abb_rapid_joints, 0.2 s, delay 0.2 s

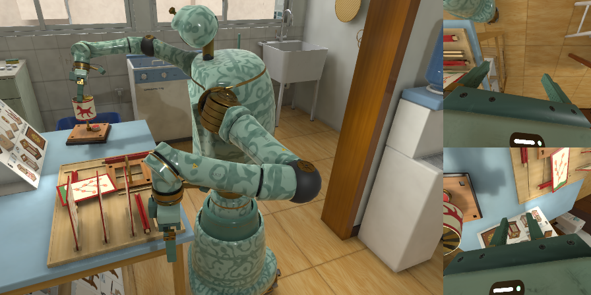R joints 119 46 -113 66 -76 86 153, 623 -299 258, 12 44 -89, -27 88 40, 38. L joints 119 122 -102 134 129 -123 55, 239 486 176, 1 -1 -100, 0 100 -1, 110. Torso joints 269. Base. Camera 208 1031 717, -14 -87 -48, -99 15 2
T_ROB_R: MoveAbsJ [118.9,45.8,-113.0,65.6,-75.8,86.4,153.4], vmax, fine, tool0;
T_ROB_R: g_MoveTo 37.7;
T_ROB_L: MoveAbsJ [119.2,121.9,-101.7,133.9,129.1,-123.3,55.4], vmax, fine, tool0;
T_ROB_L: g_MoveTo 110.0;
Set_torso [269.2];
Set_base [0.0,0.0,0.0];

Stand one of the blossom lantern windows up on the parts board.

T_ROB_R: MoveAbsJ [107.2,44.6,-104.8,73.2,-64.6,75.2,161.8], vmax, fine, tool0;
